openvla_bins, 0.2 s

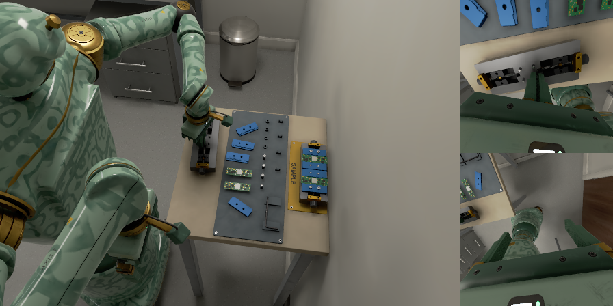R -155 166 666, -1 55 83, -13 83 -55, 110. L -89 -35 1116, -1 55 84, -49 73 -48, 3. Base. Camera 1804, 1 -55 -83

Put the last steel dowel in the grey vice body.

128 128 128 128 128 128 255 128 128 128 128 128 128 43 128 128 128
